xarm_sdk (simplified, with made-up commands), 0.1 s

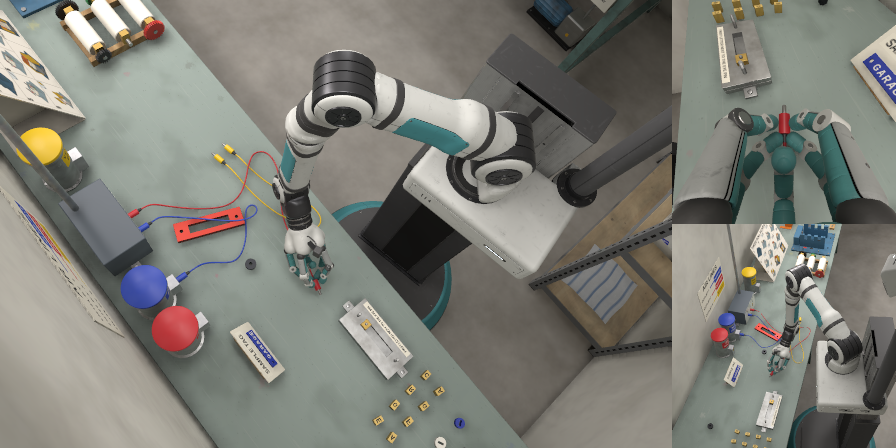R 379 -142 49, 35 66 -66, 27 -75 -60, 21, tips 0 -25 147, 23 -8 146, 8 6 144, 12 -17 93, -7 -5 144. Base. Camera 712 -63 1323, -35 -9 -93, -62 77 16
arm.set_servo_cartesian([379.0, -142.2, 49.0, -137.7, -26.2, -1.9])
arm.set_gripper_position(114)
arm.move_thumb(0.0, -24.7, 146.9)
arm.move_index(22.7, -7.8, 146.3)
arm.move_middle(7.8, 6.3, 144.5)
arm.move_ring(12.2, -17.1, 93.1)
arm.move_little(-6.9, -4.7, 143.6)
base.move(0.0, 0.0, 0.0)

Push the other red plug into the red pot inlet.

arm.set_servo_cartesian([381.3, -142.2, 60.2, -137.7, -26.1, -2.4])
arm.set_gripper_position(35)
arm.move_thumb(0.0, -24.6, 147.0)
arm.move_index(22.8, -7.9, 146.2)
arm.move_middle(-0.9, -1.2, 137.9)
arm.move_ring(11.9, -16.7, 93.3)
arm.move_little(3.0, 0.8, 136.5)
base.move(0.1, 0.0, 0.0)
